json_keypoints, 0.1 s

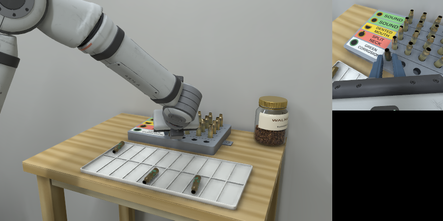R 589 223 48, 28 76 -58, 94 -35 0, 19. Camera 208 -501 355, 43 86 -29, 89 -45 0
{"arm": {"points": [554.9, 131.7, 118.3, 570.5, 230.0, 48.3, 607.3, 216.2, 48.3]}}

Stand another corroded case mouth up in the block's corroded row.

{"arm": {"points": [534.4, 128.4, 138.2, 552.0, 222.1, 62.7, 588.1, 206.4, 62.0]}}
